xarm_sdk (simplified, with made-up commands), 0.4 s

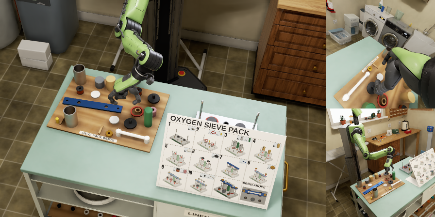R 479 -582 168, 18 -6 -98, -57 -82 -5, 36, tips 15 12 112, 15 83 114, 6 43 74, -10 40 66. Base. Camera 1427 -1150 1500, -49 39 -78, 58 81 4
arm.set_servo_cartesian([479.0, -581.6, 167.6, -177.1, -10.4, -35.3])
arm.set_gripper_position(322)
arm.move_thumb(15.4, 11.7, 112.1)
arm.move_index(15.0, 82.9, 113.8)
arm.move_middle(6.0, 43.3, 73.9)
arm.move_ring(-9.9, 40.1, 65.7)
base.move(0.0, 0.0, 0.0)

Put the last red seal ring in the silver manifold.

arm.set_servo_cartesian([482.9, -533.1, 144.7, -178.1, -6.6, -20.5])
arm.set_gripper_position(349)
arm.move_thumb(15.4, 9.5, 115.7)
arm.move_index(15.1, 84.7, 117.2)
arm.move_middle(6.0, 43.4, 73.6)
arm.move_ring(-9.9, 40.2, 65.6)
